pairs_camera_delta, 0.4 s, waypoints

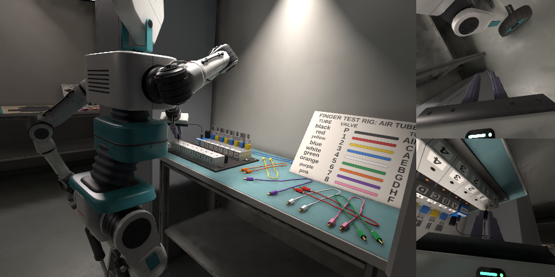R -156 -15 1282, 2 54 84, -100 -6 6, 12. L -555 403 1268, 44 81 39, -83 53 -18, 30. Base. Camera 1207, 5 -98 -21

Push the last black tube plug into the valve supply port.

R: position x=+0 y=+3 z=+3 rotation rx=-0.4 ry=+0.0 rz=+0.0 grip=-12 | L: position x=+0 y=+0 z=+0 | base forward=+0 left=+0 turn_left=+0.0
